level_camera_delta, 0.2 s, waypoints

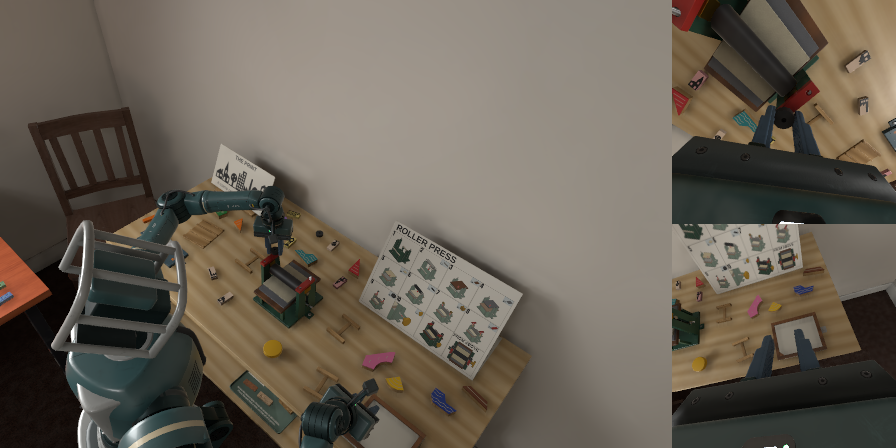R 119 1027 499, 47 72 51, 73 1 -68, 30. L -134 1136 1047, 1 100 -1, -99 1 13, 25. Base. Camera 1298, 3 69 72, 100 -5 0

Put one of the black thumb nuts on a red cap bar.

R500500501500500500500 L500504502500545499475 B500500500
